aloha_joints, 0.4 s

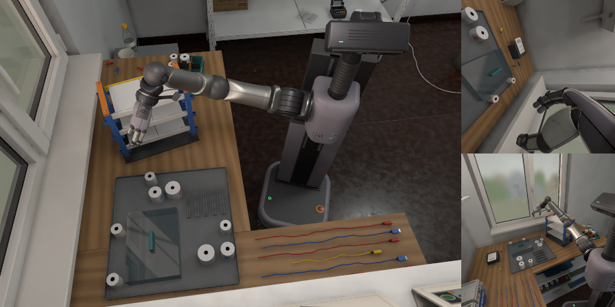R joints 143 77 84 59 -104 -89 -47, 410 -599 409, 11 -48 -87, 98 21 0, 48, tips 13 9 104, 19 69 105, 5 69 105, -8 34 55. Torso joints 704. Base. Camera 911 -179 1207, -53 -13 -84, -24 97 0
[2.502, 1.351, 1.469, 1.038, -1.820, -1.555, -0.818, 0.59, 0.013, 0.009, 0.104, 0.019, 0.069, 0.105, 0.005, 0.069, 0.105, -0.008, 0.034, 0.055, 0.704, 0.000, 0.000, 0.000]

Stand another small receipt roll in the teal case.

[2.504, 1.351, 1.469, 1.047, -1.823, -1.559, -0.812, 0.59, 0.013, 0.009, 0.104, 0.019, 0.069, 0.105, 0.005, 0.070, 0.105, -0.008, 0.034, 0.056, 0.704, 0.075, -0.037, 0.205]
